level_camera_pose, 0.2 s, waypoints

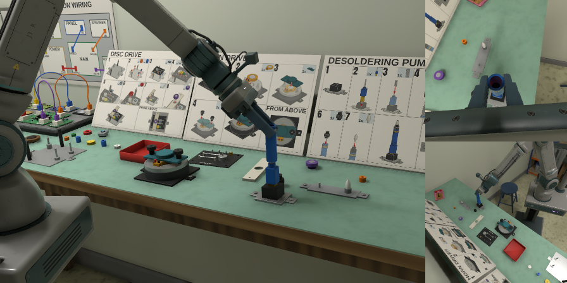R 104 346 1077, 65 75 -16, -25 1 -97, 24. Base. Camera 518, -2 32 95, 100 8 0
R526586519565575484475501403024 B500500500

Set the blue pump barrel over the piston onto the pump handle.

R526589519564575484475502403000
